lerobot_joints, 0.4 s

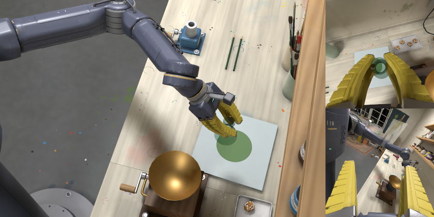R joints 26 56 10 132 -66 81 -71, 352 -231 434, 0 99 -14, 94 5 33, 110. L joints 76 33 -69 96 -151 81 17, 772 122 238, 65 -26 -71, -37 -93 0, 23. Camera 618 -449 1347, -4 49 -87, 100 5 -2
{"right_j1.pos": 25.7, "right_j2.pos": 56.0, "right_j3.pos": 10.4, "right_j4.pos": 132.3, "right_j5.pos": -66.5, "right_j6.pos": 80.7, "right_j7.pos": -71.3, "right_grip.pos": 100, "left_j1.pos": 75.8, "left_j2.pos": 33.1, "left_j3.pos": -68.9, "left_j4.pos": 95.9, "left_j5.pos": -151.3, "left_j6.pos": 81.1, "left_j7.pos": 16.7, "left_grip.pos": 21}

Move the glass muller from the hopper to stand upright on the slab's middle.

{"right_j1.pos": 25.7, "right_j2.pos": 56.0, "right_j3.pos": 10.4, "right_j4.pos": 132.2, "right_j5.pos": -66.4, "right_j6.pos": 80.8, "right_j7.pos": -71.4, "right_grip.pos": 100, "left_j1.pos": 69.0, "left_j2.pos": 32.3, "left_j3.pos": -68.6, "left_j4.pos": 88.1, "left_j5.pos": -156.2, "left_j6.pos": 74.0, "left_j7.pos": 19.8, "left_grip.pos": 0}
